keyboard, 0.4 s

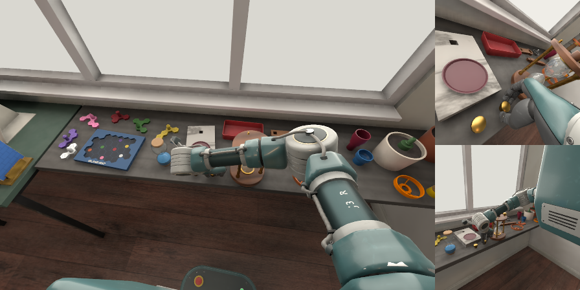R -20 639 349, -2 100 2, 83 0 55, 22, tips 15 29 125, 24 65 125, 6 65 125, -10 43 56, -22 42 51. Base. Camera 664, 0 80 60, 100 0 0

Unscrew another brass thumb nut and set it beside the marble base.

> z12 thumb 0 -7 0 index 0 6 0 middle 0 6 0 ring 0 -2 3
